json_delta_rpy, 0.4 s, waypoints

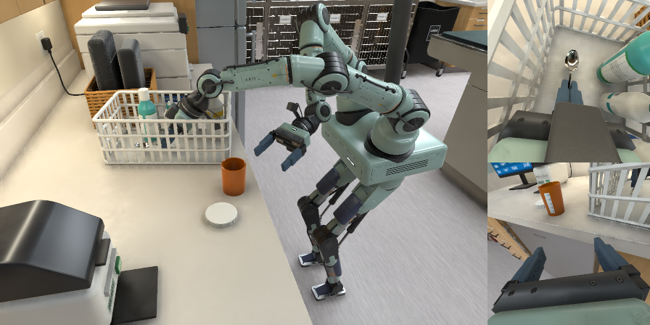R 372 214 1, 79 51 -33, 54 -84 1, 94. L 669 133 37, 63 -8 -77, -13 -99 -1, 6. Camera 602 943 489, -17 -82 -55, -98 20 1

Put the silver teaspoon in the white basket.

{"right": {"position": {"x": 0.2, "y": 0.3, "z": -0.2}, "rotation": {"roll": -0.2, "pitch": 0.0, "yaw": 0.0}}, "left": {"position": {"x": -0.4, "y": 0.1, "z": -4.9}, "rotation": {"roll": -0.3, "pitch": 0.0, "yaw": 0.0}, "grip": 0.00}}
